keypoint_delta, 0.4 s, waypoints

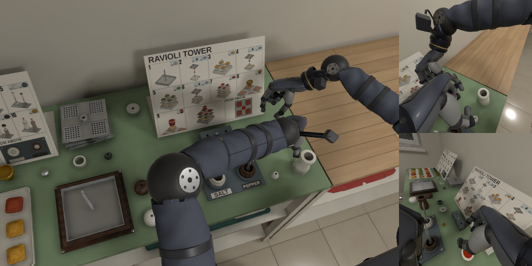R 281 807 579, -22 89 -39, -87 0 49, 16, tips 15 25 124, 15 69 126, 6 43 74, -10 40 66, -21 39 59. L 348 789 456, 35 93 -11, -29 0 -96, 24, tips 16 -20 106, 16 -74 107, 6 -43 74, -10 -40 66, -21 -39 60. Base. Camera 1015, 6 85 52, 100 -7 0

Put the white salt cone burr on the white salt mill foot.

R500500500495501503503501498t500500500i500500500m500500500r500500500l500500500 L513586500497502506494502498t500500500i500500500m500500500r500500500l500500499 B500500500
